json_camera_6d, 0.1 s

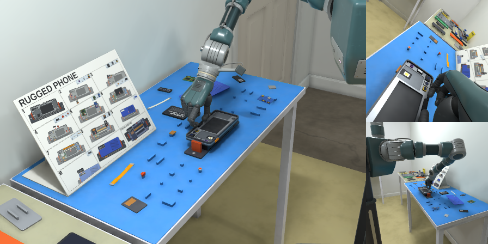R 51 7 1492, 1 88 47, -58 38 -72, 14, tips 17 26 107, 17 67 108, 6 44 67, -10 41 59, -22 41 53. Base. Camera 799, -3 -86 -50
{"arm": {"position": [0.051, 0.007, 1.492], "rotation": [0.813, 0.266, -0.518, -0.582, 0.382, -0.717], "gripper": 0.014, "thumb": [0.017, 0.026, 0.107], "index": [0.017, 0.067, 0.108], "middle": [0.006, 0.044, 0.067], "ring": [-0.010, 0.041, 0.059], "little": [-0.022, 0.041, 0.053]}, "base": [0.000, 0.000, 0.000]}

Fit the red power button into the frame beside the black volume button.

{"arm": {"position": [0.051, -0.004, 1.485], "rotation": [0.813, 0.266, -0.518, -0.582, 0.382, -0.717], "gripper": 0.014, "thumb": [0.017, 0.027, 0.106], "index": [0.017, 0.067, 0.108], "middle": [0.006, 0.043, 0.072], "ring": [-0.010, 0.041, 0.063], "little": [-0.021, 0.039, 0.056]}, "base": [0.000, 0.000, 0.000]}
